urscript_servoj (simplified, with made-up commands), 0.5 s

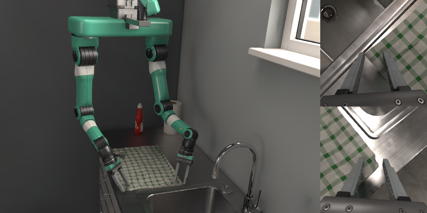R joints -4 -13 87 -155 48 -43, 293 -104 16, 45 35 -82, 57 -82 -4, 40. L joints 11 10 68 -155 68 -70, 358 173 17, 24 -35 -90, -78 -62 3, 40. Torso joints 529. Base. Camera 1565 -688 927, -81 48 -33, 49 87 6
right: servoj([-0.0625, -0.2185, 1.5168, -2.6990, 0.8319, -0.7549])
right: rq_move(127)
left: servoj([0.1943, 0.1670, 1.1793, -2.7079, 1.1933, -1.2138])
left: rq_move(127)
set_torso([0.529])
set_base([0.000, 0.000, 0.0000])

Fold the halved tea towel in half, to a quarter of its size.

right: servoj([-0.0815, -0.2170, 1.5016, -2.6992, 0.8256, -0.7345])
right: rq_move(203)
left: servoj([0.1906, 0.1709, 1.1643, -2.7041, 1.2065, -1.2033])
left: rq_move(189)
set_torso([0.528])
set_base([0.000, 0.000, 0.0002])
